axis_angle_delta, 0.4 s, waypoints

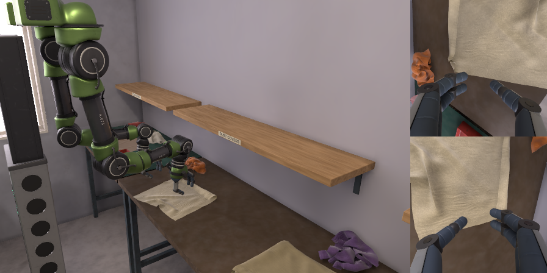R 502 -112 879, 41 17 -90, 87 21 44, 40, tips 0 -29 146, 12 28 147, -12 28 147. L 453 126 879, 45 1 -90, -88 -16 -44, 40, tips 0 29 146, 12 -28 146, -12 -28 147. Base. Camera -171 -1285 1607, 52 79 -33, 83 -55 0

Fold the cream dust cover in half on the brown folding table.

right position: 0.3 0.0 -0.2; rotation: 0.06 0.98 -0.20 0.2; gripper: 4.1; thumb: 0.0 0.0 0.0; index: 0.0 0.0 0.0; middle: 0.0 0.0 0.0
left position: 0.3 0.0 -0.1; rotation: -0.23 0.85 0.48 0.1; gripper: 4.0; thumb: 0.0 0.0 0.0; index: 0.0 0.0 0.0; middle: 0.0 0.0 0.0
base: 3.0 0.0 0.0
